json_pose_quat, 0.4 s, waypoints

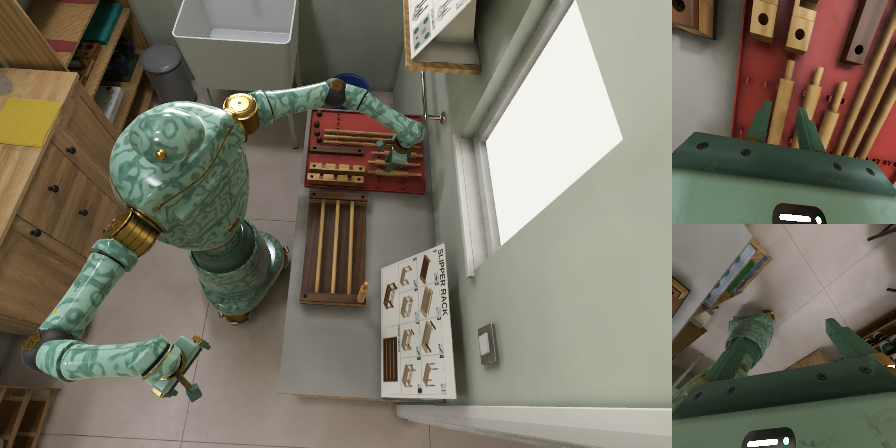R 403 -423 310, 0 0 -100, 0 -100 0, 110. L 499 516 74, -20 -10 -97, -46 89 0, 34. Base. Camera 718 -326 1297, -19 38 -90, 86 51 3
{"right": {"position": [0.403, -0.423, 0.310], "rotation": [0.000, 1.000, 0.000, 0.000], "gripper": 0.110}, "left": {"position": [0.499, 0.516, 0.074], "rotation": [0.110, 0.238, -0.965, 0.026], "gripper": 0.034}, "base": [0.000, 0.000, 0.000]}

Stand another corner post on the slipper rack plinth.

{"left": {"position": [0.501, 0.516, 0.024]}}
